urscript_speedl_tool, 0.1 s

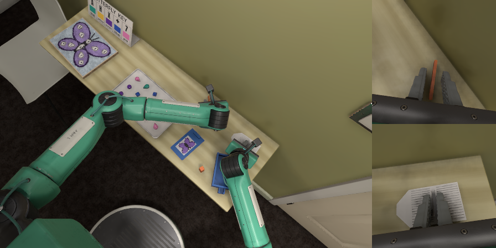R 245 987 275, 43 72 55, 79 0 -61, 11. L 99 982 462, -6 76 64, 100 0 9, 26. Base. Camera 1006, 0 94 35, 100 0 0

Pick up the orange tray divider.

speedl(in_tool([0.000, 0.000, 0.000, 0.00, 0.00, 0.00]), a=5) # right
rq_move(255) # right
speedl(in_tool([0.000, 0.000, 0.000, 0.00, 0.00, 0.00]), a=5) # left
rq_move(255) # left
set_base([0.000, 0.000, 0.00])
